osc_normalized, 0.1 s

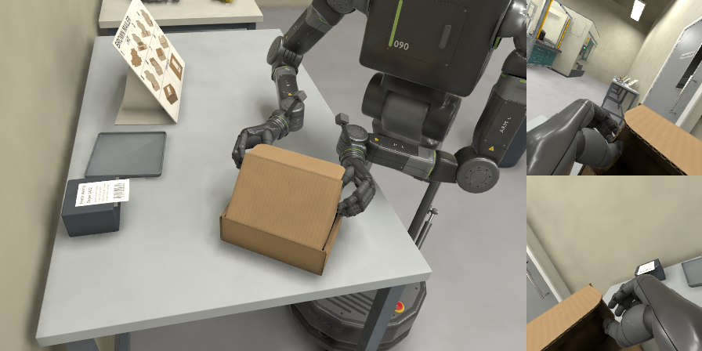R 424 -217 927, 80 53 -30, 60 -75 28, 15, tips 17 35 123, 20 67 126, 3 62 125, -12 61 121, -28 63 109. L 410 1 913, 95 -13 -30, -21 -94 -28, 1, tips 15 -40 123, 21 -59 125, 4 -52 125, -12 -51 121, -28 -53 109. Base. Camera 1062 210 1551, -64 -40 -65, -56 83 4

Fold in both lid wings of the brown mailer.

[0.008, -0.071, 0.042, -0.021, 0.003, 0.014, 0.58, -0.002, -0.024, 0.005, 0.004, 0.014, -0.001, 0.006, 0.018, 0.002, 0.000, 0.019, 0.000, 0.000, 0.018, 0.000, 0.000, 0.000, 0.000, 0.000, 0.000, 0.000, 1.00, 0.005, 0.007, 0.003, 0.000, 0.000, 0.000, 0.000, 0.000, 0.000, 0.000, 0.000, 0.000, 0.000, 0.000, 0.000, 0.000, 0.000, 0.000]
